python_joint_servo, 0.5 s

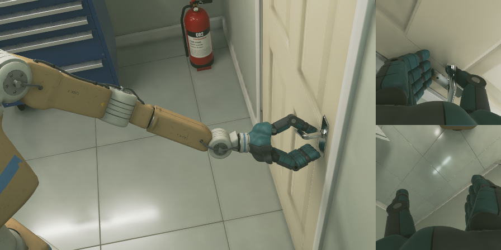R joints 51 12 45 14 -95 -85, 661 -242 968, 0 0 -100, 0 100 0, 156, tips 0 -96 181, 43 93 184, 14 93 184, -14 93 184, -43 93 184. L joints 7 37 45 -108 -24 14, 537 765 943, 78 62 -12, -32 55 77, 38, tips 0 32 180, 43 -31 184, 14 -31 184, -14 -31 184, -43 -31 184. Torso joints 685. Camera 891 -87 2162, -44 45 -77, 80 59 -12
right.servo_j([0.896, 0.207, 0.778, 0.241, -1.650, -1.477])
right.gripper.move(0.156)
right.move_thumb(0.000, -0.096, 0.181)
right.move_index(0.043, 0.093, 0.184)
right.move_middle(0.014, 0.093, 0.184)
right.move_ring(-0.014, 0.093, 0.184)
right.move_little(-0.043, 0.093, 0.184)
left.servo_j([0.118, 0.651, 0.788, -1.886, -0.422, 0.246])
left.gripper.move(0.038)
left.move_thumb(0.000, 0.032, 0.180)
left.move_index(0.043, -0.031, 0.184)
left.move_middle(0.014, -0.031, 0.184)
left.move_ring(-0.014, -0.031, 0.184)
left.move_little(-0.043, -0.031, 0.184)
torso.move(0.685)

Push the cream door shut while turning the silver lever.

right.servo_j([0.895, 0.206, 0.783, 0.240, -1.653, -1.476])
left.servo_j([0.106, 0.654, 0.805, -1.882, -0.419, 0.245])
left.gripper.move(0.032)
left.move_thumb(0.000, 0.027, 0.179)
left.move_index(0.043, -0.031, 0.183)
left.move_middle(0.014, -0.031, 0.183)
left.move_ring(-0.014, -0.031, 0.183)
left.move_little(-0.043, -0.031, 0.183)
